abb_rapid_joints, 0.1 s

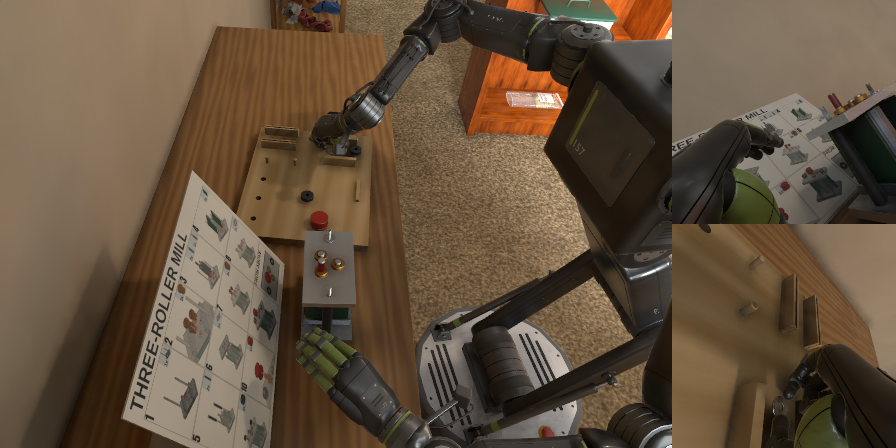R joints 78 59 -106 98 39 -78 87, 482 -415 20, -18 -24 -95, 80 -60 0, 7, tips 17 31 107, 18 62 107, 6 43 68, -9 40 60, -21 39 54. L joints 27 40 -26 73 138 -46 -89, 581 206 107, 44 -67 -60, -42 44 -80, 96, tips 15 12 123, 21 -106 124, 4 -106 125, -13 -107 122, -28 -104 102. Torso joints 442. Base. Camera 668 555 839, -14 -65 -74, -99 16 5
T_ROB_R: MoveAbsJ [78.2,58.7,-106.2,98.0,38.9,-78.2,87.2], vmax, fine, tool0;
T_ROB_R: g_MoveTo 7.1;
T_ROB_R: Set_thumb [17.5,30.6,106.6];
T_ROB_R: Set_index [18.3,62.1,107.5];
T_ROB_R: Set_middle [6.5,43.4,67.6];
T_ROB_R: Set_ring [-9.4,39.5,59.7];
T_ROB_R: Set_little [-21.2,39.4,54.3];
T_ROB_L: MoveAbsJ [27.4,39.6,-25.7,72.6,138.1,-45.7,-88.7], vmax, fine, tool0;
T_ROB_L: g_MoveTo 96.0;
T_ROB_L: Set_thumb [15.0,12.0,123.1];
T_ROB_L: Set_index [21.1,-105.7,124.2];
T_ROB_L: Set_middle [4.0,-106.2,125.3];
T_ROB_L: Set_ring [-12.5,-106.9,121.5];
T_ROB_L: Set_little [-28.1,-104.4,102.2];
Set_torso [442.2];
Set_base [0.0,0.0,0.0];

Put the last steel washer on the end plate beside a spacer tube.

T_ROB_R: MoveAbsJ [79.0,59.2,-105.7,98.9,39.6,-79.1,86.3], vmax, fine, tool0;
T_ROB_R: g_MoveTo 0.0;
T_ROB_R: Set_thumb [17.9,33.2,105.2];
T_ROB_R: Set_index [19.0,57.5,106.2];
T_ROB_R: Set_middle [6.5,43.5,65.4];
T_ROB_R: Set_ring [-9.5,40.6,58.5];
T_ROB_R: Set_little [-21.1,40.4,53.1];
T_ROB_L: MoveAbsJ [27.3,39.6,-25.7,72.6,138.1,-45.7,-88.7], vmax, fine, tool0;
T_ROB_L: Set_thumb [15.0,11.9,123.1];
T_ROB_L: Set_index [21.1,-105.6,124.2];
Set_base [0.0,0.1,0.0];
